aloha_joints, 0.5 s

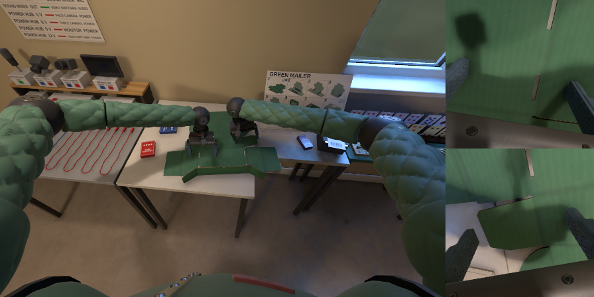R joints 66 29 -88 90 60 -95 60, 791 -121 43, 1 -30 -95, -3 95 -30, 99. L joints 75 33 -104 94 85 -74 63, 712 97 16, -20 0 -98, -1 100 0, 110. Torso joints 759. Base. Head 0 50. Camera 142 1 753, 64 0 -77, 0 -100 0
[1.303, 0.573, -1.816, 1.649, 1.484, -1.291, 1.102, 1.00, 1.148, 0.512, -1.537, 1.564, 1.041, -1.655, 1.050, 0.90, 0.759, 0.000, 0.000, 0.000, -0.002, 0.872]

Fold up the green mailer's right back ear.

[1.298, 0.573, -1.820, 1.647, 1.479, -1.285, 1.096, 1.00, 0.960, 0.708, -1.279, 1.595, 1.403, -1.179, 0.736, 0.88, 0.759, 0.000, 0.000, 0.001, -0.003, 0.871]
